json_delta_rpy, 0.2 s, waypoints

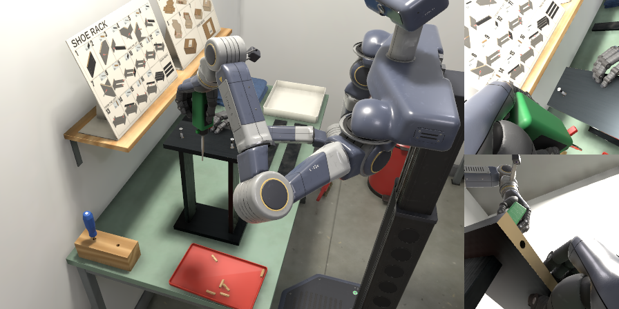R 498 39 369, 44 90 1, -1 0 100, 9, tips 15 34 124, 21 58 125, 2 58 125, -12 58 122, -28 57 110. L 479 196 540, 1 1 -100, -82 57 0, 35, tips 17 -23 124, 18 -74 125, 3 -73 125, -13 -66 122, -28 -68 109. Base. Camera 153 1005 1093, 23 -75 -62, -96 -30 0

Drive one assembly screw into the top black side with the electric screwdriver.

{"right": {"position": {"x": 0.3, "y": 0.1, "z": -0.3}, "rotation": {"roll": 0.3, "pitch": 0.5, "yaw": 0.1}, "grip": 0.00, "thumb": {"thumb_x": 7.1, "thumb_y": 45.8, "thumb_z": -29.3}, "index": {"index_x": -1.3, "index_y": -26.7, "index_z": -13.9}, "middle": {"middle_x": 2.0, "middle_y": -14.4, "middle_z": -7.1}, "ring": {"ring_x": 0.7, "ring_y": -7.0, "ring_z": -2.9}, "little": {"little_x": 1.6, "little_y": -3.6, "little_z": -1.0}}, "left": {"position": {"x": -31.1, "y": -26.8, "z": 34.4}, "rotation": {"roll": -0.7, "pitch": 0.3, "yaw": -5.0}, "grip": 0.21, "thumb": {"thumb_x": 1.7, "thumb_y": -47.0, "thumb_z": -23.0}, "index": {"index_x": 2.9, "index_y": 31.9, "index_z": -10.8}, "middle": {"middle_x": 1.6, "middle_y": 17.4, "middle_z": -6.0}, "ring": {"ring_x": 0.0, "ring_y": 0.2, "ring_z": 0.0}, "little": {"little_x": 0.1, "little_y": 0.1, "little_z": 0.0}}, "base": {"forward": 0.1, "left": 0.1, "turn_left": 0.0}}
